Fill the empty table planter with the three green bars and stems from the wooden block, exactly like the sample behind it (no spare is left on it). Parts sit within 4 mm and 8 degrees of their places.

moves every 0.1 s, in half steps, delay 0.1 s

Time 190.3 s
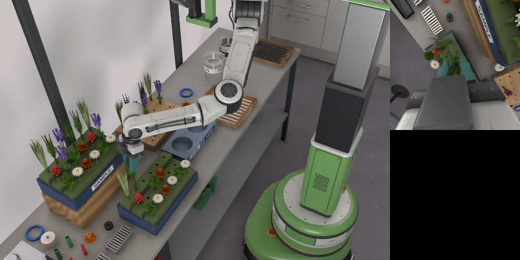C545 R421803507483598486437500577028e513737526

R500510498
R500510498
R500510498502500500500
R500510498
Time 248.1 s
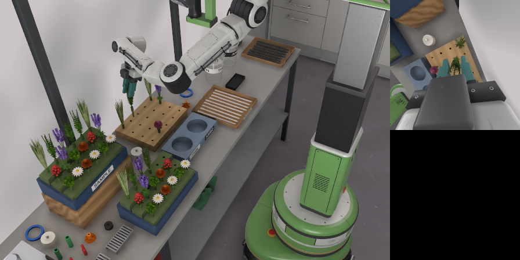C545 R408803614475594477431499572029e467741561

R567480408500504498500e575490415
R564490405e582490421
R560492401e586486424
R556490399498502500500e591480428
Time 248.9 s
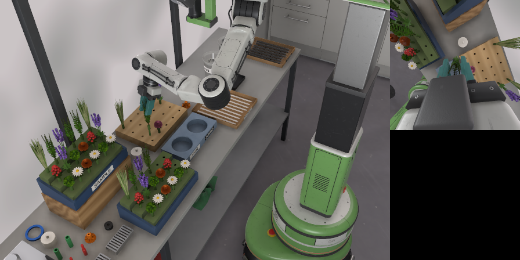C545 R431796573474594477434500575028e502734529

R526480391500504500500e591468464
R524484389e584470473
R518488389500502500500e574474480
R515498396500502500500e561482487
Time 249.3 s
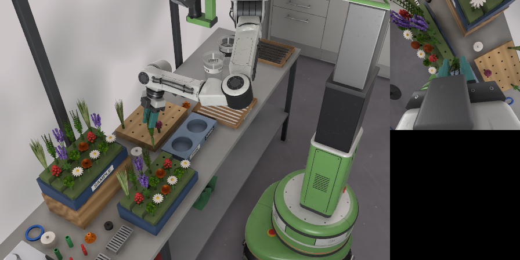C545 R437792550474594478436500577028e520727521

R510522425
R505542457
R500534484
hold
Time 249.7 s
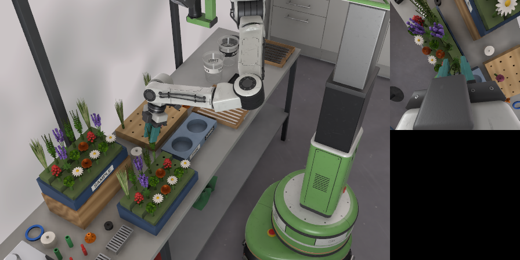C545 R438798537474594478436500577028e530727520

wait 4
R500498502
hold
hold
hold
R502500502
R504504504
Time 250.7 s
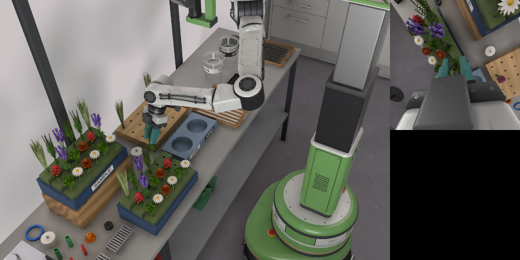C545 R438798537473594478436500577028e530728520

R505506508
R505506508
R505506508
R504506504
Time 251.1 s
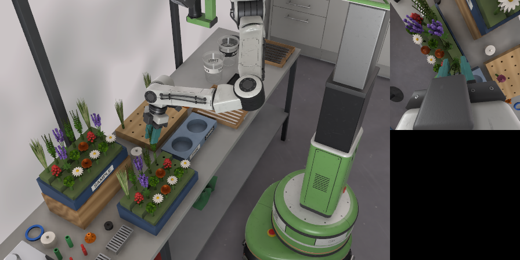C545 R439799538473594478436500577028e530729520

R502508502
R502510502
R502512502
R500510500
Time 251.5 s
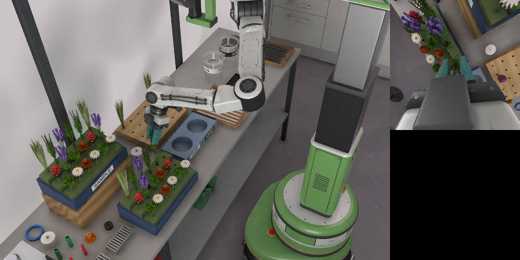C545 R440801539473594478436500577028e531730520

R500510500
R500510500
R500512500
R500510498
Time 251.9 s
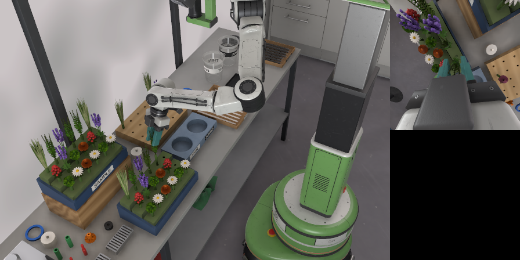C545 R440803539473594478436500577028e531731521

R500510498502502498500
R500510498
R500510498502500500500
R500510498
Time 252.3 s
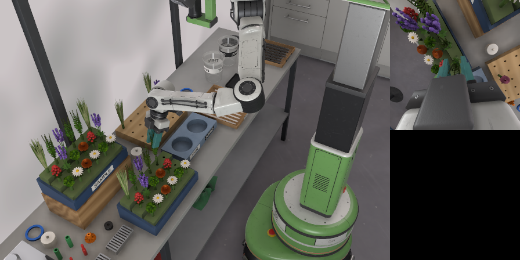C545 R440806538474594479437500578028e530732521

R500510498502500500500
R500510500504500498500
R500510500
R500510498e496500500
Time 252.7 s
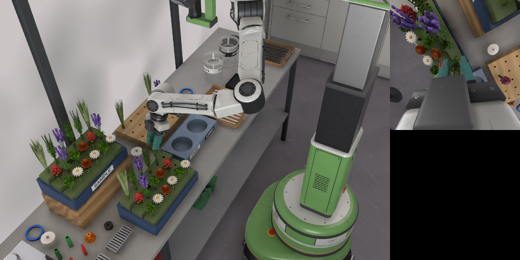C545 R440807538474595480437499577028e531734522

R500510498502500500500e498500500
R500510498
R498508498502500500513
hold
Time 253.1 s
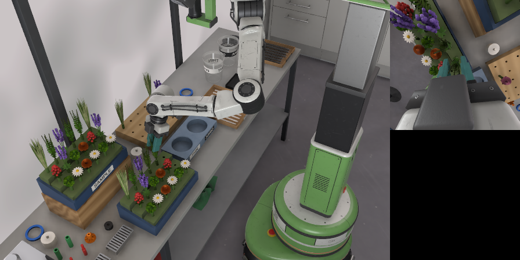C545 R439810538475595482437498577028e530734522

hold
R500500500
hold
hold
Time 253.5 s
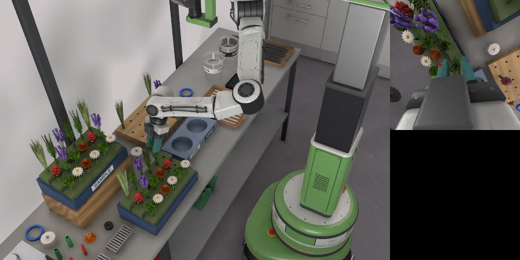C545 R439811537475595482437498577036e530735522

hold
hold
hold
hold
R500472500
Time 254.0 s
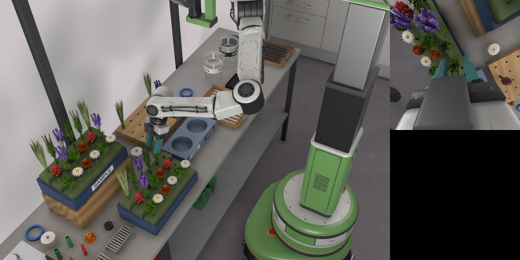C545 R439811537475595482437498577041e530735522

R500444500
R500416500e500454486
R497406506500500500515e494446485
R480420534e467458491
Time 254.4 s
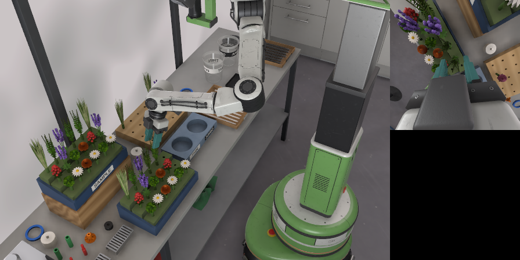C545 R439801537475595482437498577041e530730520

R459450565500498500500e434480503
R443482589e411500514
R440502595498496500500e398512525
R438514597498496500500e395520533
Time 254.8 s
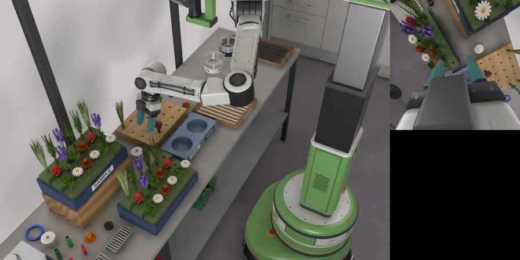C545 R432789549475595482436498577056e519724520

R438518597498496500500e396520541
R438520597498496502500e399522549
R438520597e403520555
R438520597498498502500e404518563
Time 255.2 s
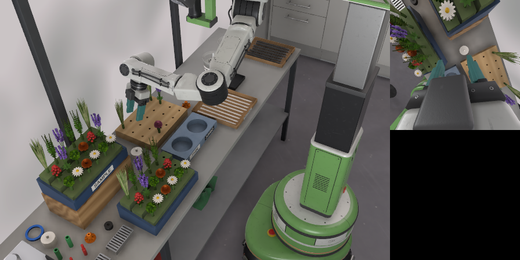C545 R419793569476595480434499575056e497728529

R440520597498498500500e409516568
R440520597498496500500e412516576
R438520595e418514579
R438520597498498502500e423512585
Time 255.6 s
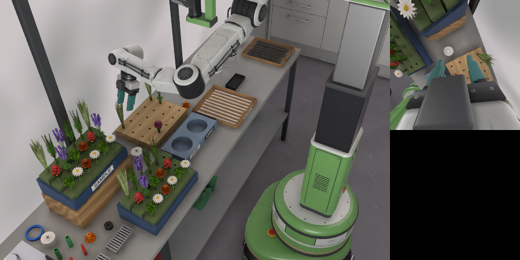C545 R406797589476595478432500573056e478732543

R442520593498498502500e431508586
R454522573498498502500
R469524550
R484518524
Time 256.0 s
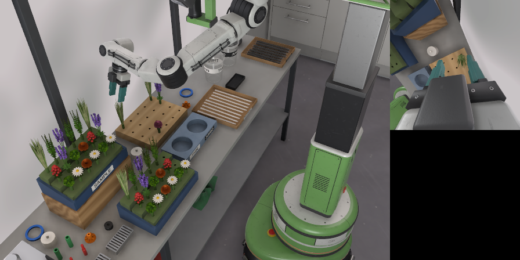C545 R394802608476594476431501572056e463734560

hold
hold
hold
hold
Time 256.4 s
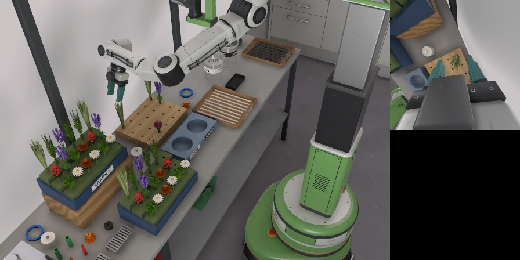C545 R392804611476594476430500572056e462735564

hold
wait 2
R500524500
R500552500
R502568500
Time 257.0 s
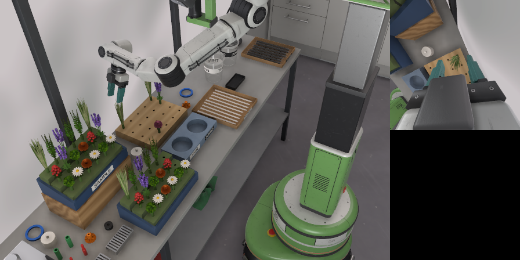C545 R392805610475594476431500572056e462736564

R502566500500500500497e506528515
R500554500e503522514
R500540500e503516510
R502522500500500500497
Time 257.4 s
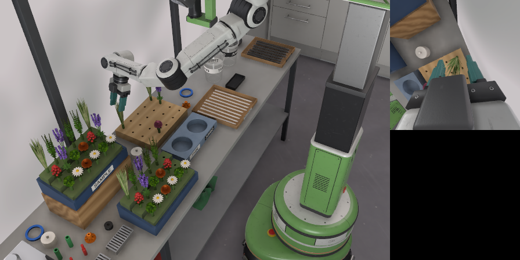C545 R392820610476594476430500572053e463742567

hold
R500500500500500500497
hold
R500500500500500500497
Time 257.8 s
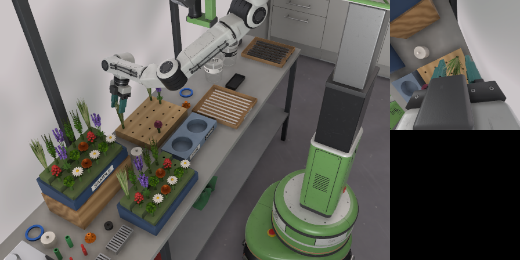C545 R393822610476594476430501572047e463743568

hold
R500498500500500500497
hold
R500498500500500500497
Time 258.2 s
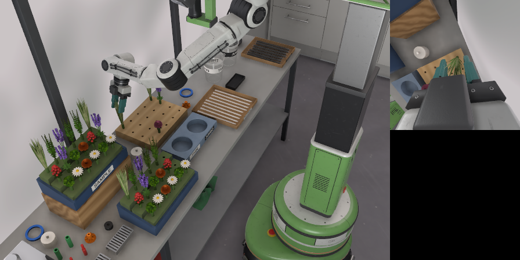C545 R393822610476594476431501572041e463743568

hold
hold
hold
R500500500500500500497
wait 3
R500474500500500502497
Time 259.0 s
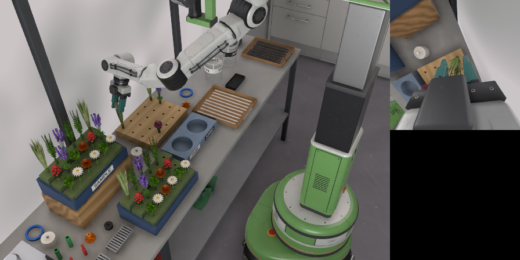C545 R392822610476594476431501572037e463743568

R502448500
R511426491
R524422479e509462455
R548436459e529468435
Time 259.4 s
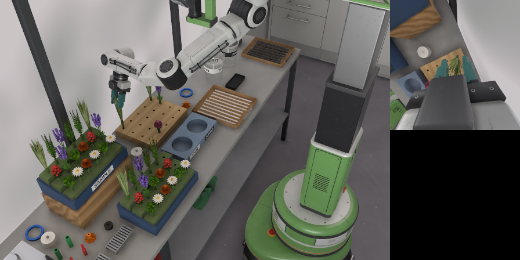C545 R393813610475594476431500572036e464740565

R570462442500502498497e552484422
R584478435500504498500e567492416
R586478435e572490420
R590478436500502498500e578488423
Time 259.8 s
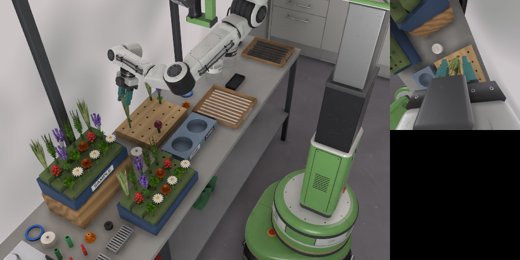C545 R406803599475594477432500573035e473735550

R590480436500504498500e583488429
R586480435e587484432
R583478431500502500500e592480436
R576478425500502500500e596474441
